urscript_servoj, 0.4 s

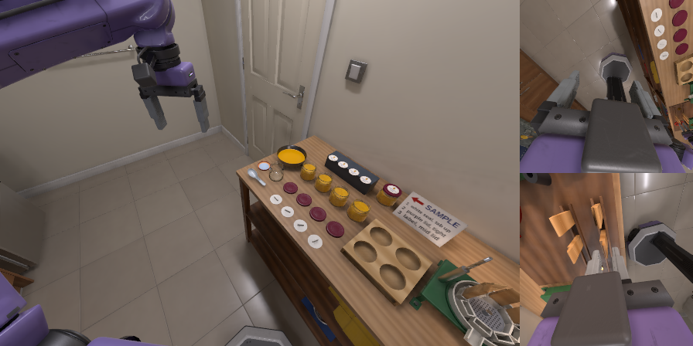R joints 150 54 -106 104 78 -58 2, -85 -642 122, 0 0 -100, -65 76 -1, 22. L joints 151 34 49 82 -1 -122 75, 494 228 482, 0 0 -100, 0 -100 0, 94. Torso joints 810. Base. Camera 131 9 708, 70 8 -71, 11 -99 0
servoj([2.6171, 0.9433, -1.8438, 1.8209, 1.3577, -1.0137, 0.0368]) # right
rq_move(196) # right
servoj([2.6424, 0.5914, 0.8500, 1.4305, -0.0239, -2.1380, 1.3174]) # left
rq_move(0) # left
set_torso([0.810])
set_base([0.000, 0.000, 0.0000])

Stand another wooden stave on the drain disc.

servoj([2.6212, 1.0084, -1.7948, 1.7871, 1.3623, -0.9395, 0.0105]) # right
servoj([2.6421, 0.5927, 0.8497, 1.4304, -0.0245, -2.1380, 1.3165]) # left
set_base([0.000, 0.000, -0.0001])
